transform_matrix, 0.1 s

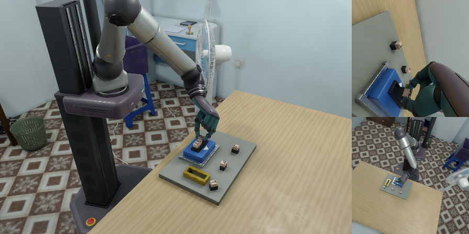R 459 -149 848, -20 -60 -77, 94 -33 2, 5, tips 15 32 123, 16 60 125, 7 45 63, -10 42 56, -22 42 51. Camera 566 -908 1424, -21 81 -54, 97 24 -2
matrix: 0.265 0.944 -0.196 0.459 0.728 -0.329 -0.602 -0.149 -0.633 0.017 -0.774 0.848; gripper: 0.005; thumb: 0.015 0.032 0.123; index: 0.016 0.060 0.125; middle: 0.007 0.045 0.063; ring: -0.010 0.042 0.056; little: -0.022 0.042 0.051

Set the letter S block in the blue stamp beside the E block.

matrix: 0.265 0.944 -0.196 0.458 0.728 -0.329 -0.601 -0.151 -0.632 0.017 -0.775 0.842; gripper: 0.000; thumb: 0.016 0.044 0.120; index: 0.018 0.048 0.121; middle: 0.006 0.045 0.063
